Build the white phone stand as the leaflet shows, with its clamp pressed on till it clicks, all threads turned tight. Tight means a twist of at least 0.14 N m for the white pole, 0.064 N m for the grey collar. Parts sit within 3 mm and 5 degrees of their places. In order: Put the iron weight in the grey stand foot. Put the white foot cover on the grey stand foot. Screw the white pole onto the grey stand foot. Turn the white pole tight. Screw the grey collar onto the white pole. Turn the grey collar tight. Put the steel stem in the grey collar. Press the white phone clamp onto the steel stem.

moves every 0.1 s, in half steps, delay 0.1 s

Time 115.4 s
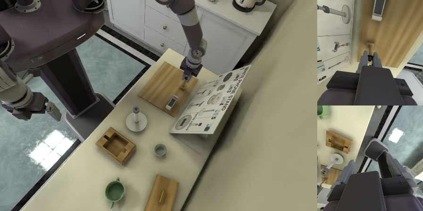C563 R412654312500600500400500498094e397531330 L553698394500600500414500551017e510584405

L475442480
L456442462
L438444445
L428446435
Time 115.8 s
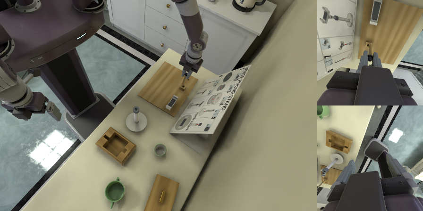C563 R412654312500600500400500498094e397531330 L544685387500600500414500551017e505571401

L424446432
L424448432
L424450432
L423450433
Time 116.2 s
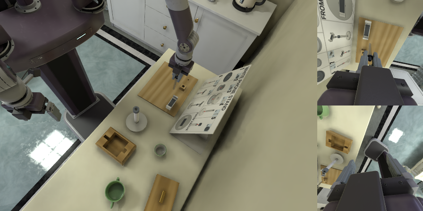C563 R412654312500600500400500498094e397531330 L531676375500600500414500551017e494560393

L422450432
L423452431498500501500
L423454431
L421456430
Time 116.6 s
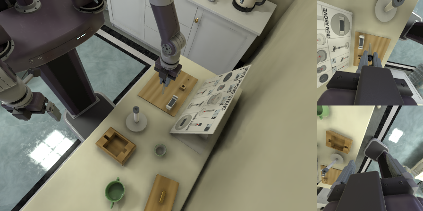C563 R412654312500600500400500498094e397531330 L516666360501600500414500551017e482551387

L421460430
L422462429
L422466429
L424476432
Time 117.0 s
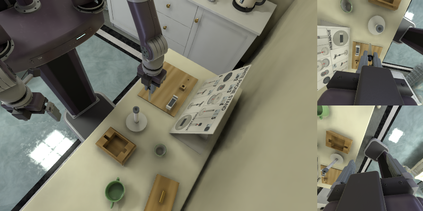C563 R412654312500600500400500498094e397531330 L500658346501600500414501551017e470547381

L433488441
L454504459
L473516477
L489514490
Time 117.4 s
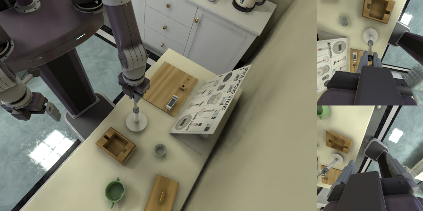C563 R412654312500600500400500498094e397531330 L488657335500600500414500551017e465548376

L496504498
hold
hold
hold
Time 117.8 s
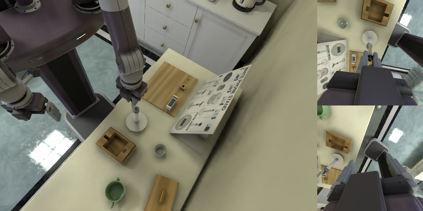C563 R412654312500600500400500498094e397531330 L487659334500600500414500551017e465548375

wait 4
L499498503
hold
hold
L507500514
L514502524
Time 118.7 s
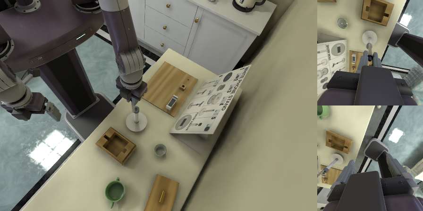C563 R412654312500600500400500498094e397531330 L488659335500600500414500551017e465548376

L513506523498500501500
L508508516
L504506509
hold
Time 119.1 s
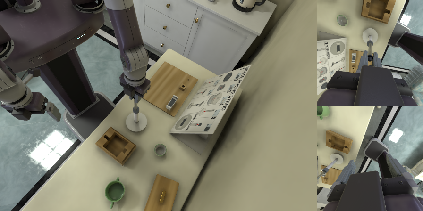C563 R412654312500600500400500498094e397531330 L490660338499600499414500551017e467549377

hold
hold
hold
L498500501
L498502501
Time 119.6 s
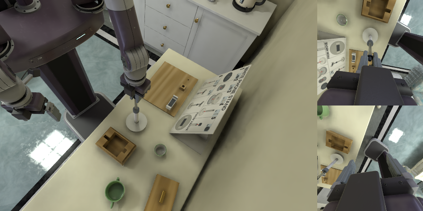C563 R412654312500600500400500498094e397531330 L490660338499600499414500551017e467549377

L498504501
L498506501
L498508501
L499506503499500498500
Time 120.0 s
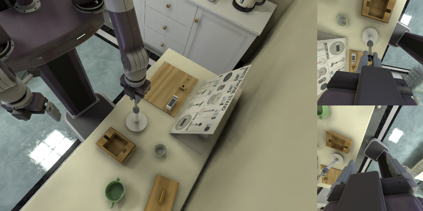C563 R412654312500600500400500498094e397531330 L490662338499600499414500551017e468550376

L499502503
hold
hold
L499512503
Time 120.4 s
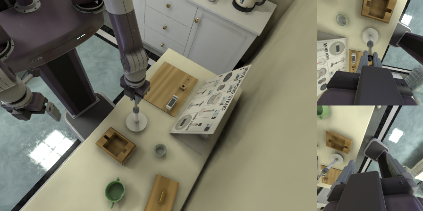C563 R412654312500600500400500498094e397531330 L490663338500600499414501551017e467550376

L499528503
L499538503498500501500
L498540501
L498542501
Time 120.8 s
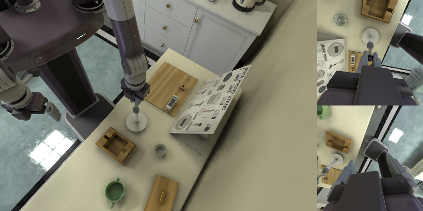C563 R412654312500600500400500498094e397531330 L490669338499600499414500551017e469555373

L498540501500500500500
L498532501
L500522500
L498510501
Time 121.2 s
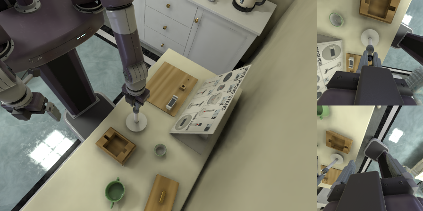C563 R412654312500600500400500498094e397531330 L490677338499600499414500551017e471560371

hold
L499500503
hold
L499500503500500500514
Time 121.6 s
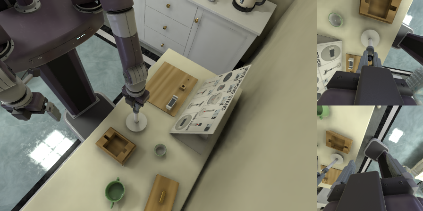C563 R412654312500600500400500498094e397531330 L490678338499600499414500551017e471560371

hold
hold
hold
hold
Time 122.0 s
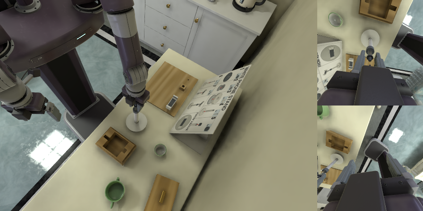C563 R412654312500600500400500498094e397531330 L490678338499600499414500551031e471560371

hold
L499478503500500500526
L503458505
L518454512
L535464525
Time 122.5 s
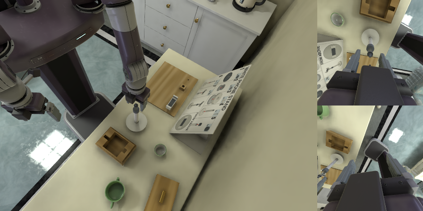C563 R412654312500600500400500498094e397531330 L491671339499600499414500551057e471556373

L560490540
L575516549
L580538553502502499500
L579550551
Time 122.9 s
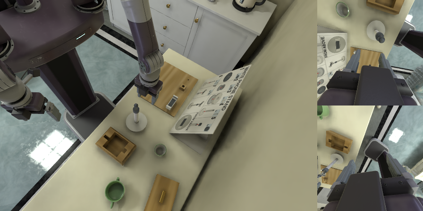C563 R412654312500600500400500498094e397531330 L505673348499600499414500552057e480558378

L575558549
L571562547
L567568544
L565574544
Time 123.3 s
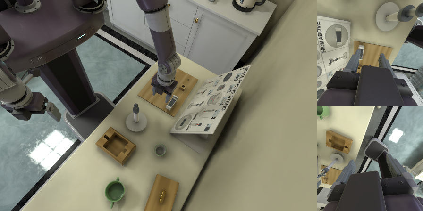C563 R412654312500600500400500498094e397531330 L521687357499600499415499552057e492570382

L560578540
L554582534501502497500
L541580526
L529574519
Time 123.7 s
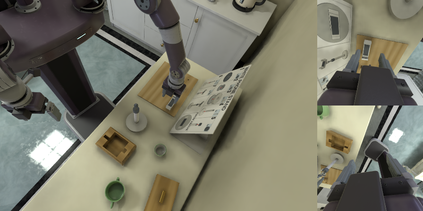C563 R412654312500600500400500498094e397531330 L532703364499600500415499553057e500587385

L515558512
L506540506
L501518502
L498506501
